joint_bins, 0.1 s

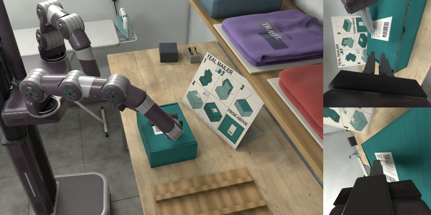R joints 18 82 -8 62 -123 -74 135, 588 -176 129, 9 82 -56, -7 -56 -83, 0. L joints -54 24 56 77 67 -44 66, 463 -113 169, 82 -4 -57, -57 1 -82, 16. Torso joints 851. Base. Camera 411 -1274 1186, 9 75 -66, 99 -12 0

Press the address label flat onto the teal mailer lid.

130 125 131 135 129 131 122 0 133 117 132 136 118 134 131 44 128 128 128 128
